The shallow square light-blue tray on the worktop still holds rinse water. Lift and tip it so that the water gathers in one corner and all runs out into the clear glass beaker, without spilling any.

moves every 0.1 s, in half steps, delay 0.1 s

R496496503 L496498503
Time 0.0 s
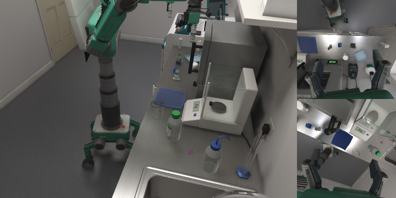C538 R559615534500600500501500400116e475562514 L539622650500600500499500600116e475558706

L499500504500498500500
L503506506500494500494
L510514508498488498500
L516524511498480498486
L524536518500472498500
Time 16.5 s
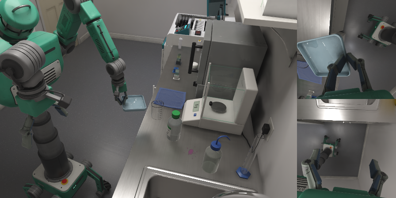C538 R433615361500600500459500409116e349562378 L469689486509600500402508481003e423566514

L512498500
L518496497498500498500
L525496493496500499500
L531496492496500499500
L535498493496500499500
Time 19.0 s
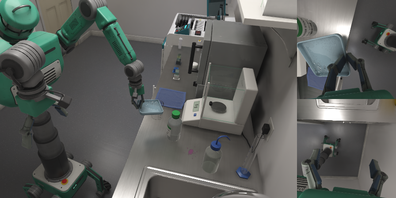C538 R433615361500600500459500409116e348562378 L492690479509599492402507480003e438575519

hold
hold
hold
hold
hold
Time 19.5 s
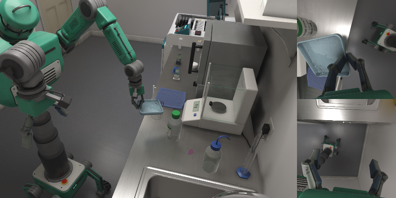C538 R433615361500600500459500409116e348562378 L492690479509599492402507480003e438575519

hold
hold
hold
hold
hold
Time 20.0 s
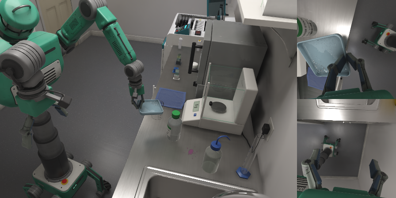C538 R433615361500600500459500409116e348562378 L492690479509599492402507480003e438575519

hold
hold
hold
hold
hold
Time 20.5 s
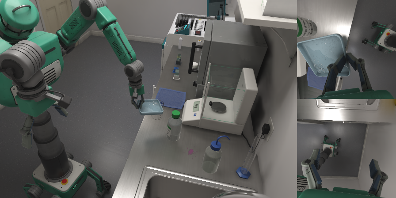C538 R433615361500600500459500409116e348562378 L492690479509599492402507480003e438575519

hold
hold
hold
hold
hold
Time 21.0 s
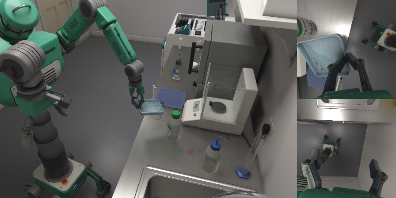C538 R433615361500600500459500409116e348562378 L492690479509599492402507480003e438575519

hold
hold
hold
hold
hold
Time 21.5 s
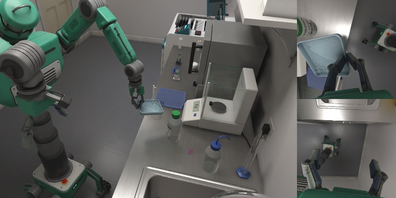C538 R433615361500600500459500409116e348562378 L492690479509599492402507480003e438575519

hold
hold
hold
hold
hold
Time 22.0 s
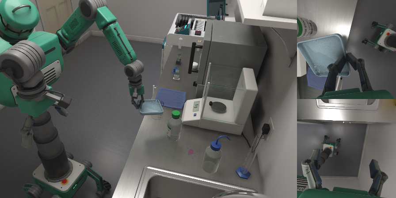C538 R433615361500600500459500409116e348562378 L492690479509599492402507480003e438575519

hold
L501496504498500500500
L501494504498500502500
L499494504496500503500
L498492502494500503500
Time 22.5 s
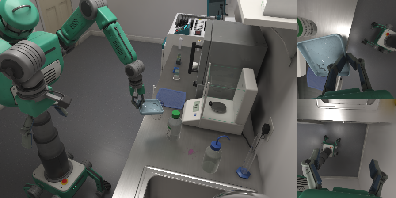C538 R433615361500600500459500409116e348562378 L492689479508599491402506480003e439575520

L498490502494500503500
L499490504494500503500
L499490504
L499492504496500503500
L499492504496500503500
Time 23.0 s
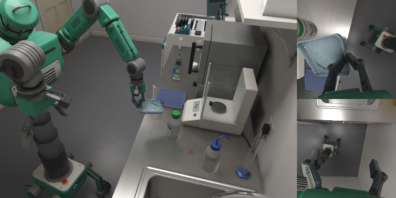C538 R433615361500600500459500409116e348562378 L492688479505599487402502480003e440574524

L499492504496500501500
L499492504496500501500
L499492504494500503500
L500492502
L501494504496500503500
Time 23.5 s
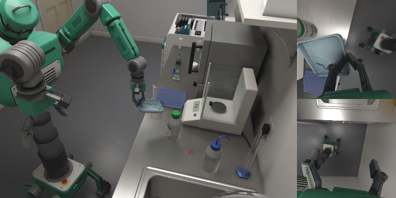C538 R433615361500600500459500409116e348562378 L492686480502598482402499480003e442574528

L499494504496500503500
L499492504496500501500
L499492504496500501500
L499492504496500503500
L499492504496500503500
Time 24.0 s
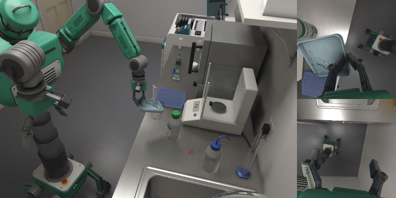C538 R433615361500600500459500409116e348562378 L492685480501598479402496480003e443574531

L501492504496500503500
L501492504494500503500
L499492504
L499490504494500503500
L499490504494500503500
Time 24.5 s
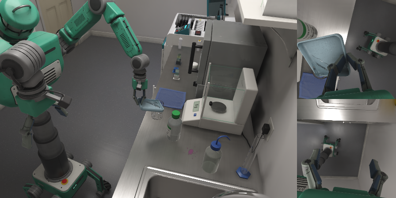C538 R433615361500600500459500409116e348562378 L493684480498597476402493480003e445574535

L501490506494500503500
L501490504493500503500
L499490504493500503500
L499490506494500503500
L501488506495500505500
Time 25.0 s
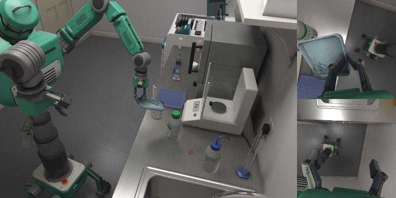C538 R433615361500600500459500409116e348562378 L493682481494595470403488481003e447575540

L501488506493500505500
L501488506491500506500
L501488508489500506500
L501486508489500506500
L501486508489500506500
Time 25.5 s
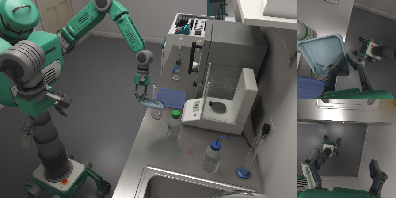C538 R433615361500600500459500409116e348562378 L494680482489592463403482482003e450576547

L501484508489500508500
L504484509485500509500
L506482511483500509500
L507480515482500512500
L507478517480500514500e524538552
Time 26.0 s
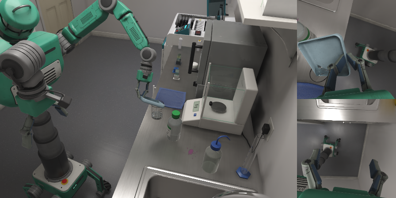C538 R433615361500600500459500409116e348562378 L495676484482586452405472484003e453580557

L507480517478500514500
L510480519476500515500
L510480521477500517500
L512478522475500517500
L513480524473500517500
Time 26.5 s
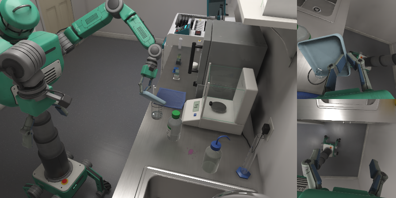C538 R433615361500600500459500409116e348562378 L498671488471571436410456492003e458590572

L513482526473500517500
L515486526473500519500
L515488528473500519500
L515488528473500517500
L515490528473500517500
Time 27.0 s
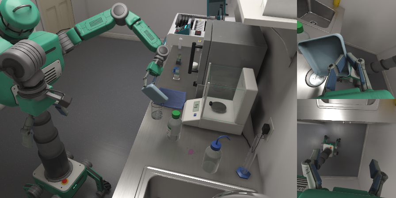C538 R433615361500600500459500409116e348562378 L503667496461546421420441505003e462603583

L515492528473500517500
L515494526473500517500
L513496524477500517500
L510498519482500512500
L504498511487500506500
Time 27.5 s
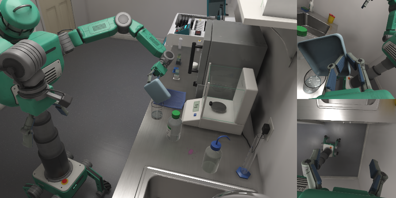C538 R433615361500600500459500409116e348562378 L508666503455518412430431521003e465617586

hold
L496496499
hold
hold
hold
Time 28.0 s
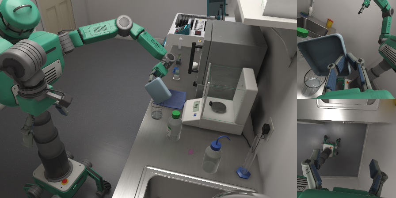C538 R433615361500600500459500409116e348562378 L509667505455512412432431525003e465620586

hold
hold
L495494495
L495494493
hold
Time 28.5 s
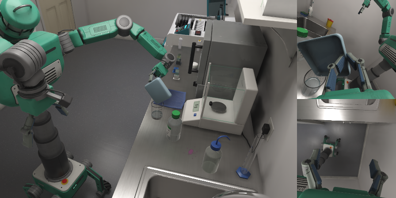C538 R433615361500600500459500409116e348562378 L509667505455512412432431525003e465620586

L496496499
hold
hold
hold
hold
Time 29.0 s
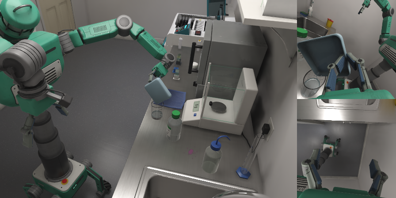C538 R433615361500600500459500409116e348562378 L509667504455512412432431525003e465620586

hold
hold
hold
hold
hold
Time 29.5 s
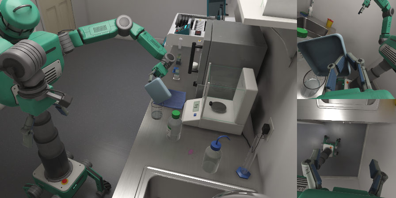C538 R433615361500600500459500409116e348562378 L509667504455512412432431525003e465620586

hold
L493492495504500497500
L490486492507500495500
L487478484513500492500
L481472477520500488500
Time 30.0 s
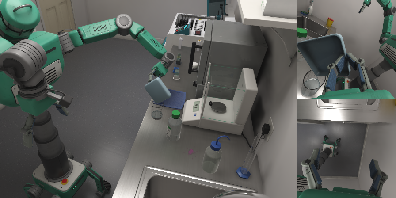C538 R433615361500600500459500409116e348562378 L508666503455515412431431523003e465618586

L476468472525500483500
L476464468529500480500e483436487
L476464468531500480500e484436479
L476466468530500478500
L477470466529502478500
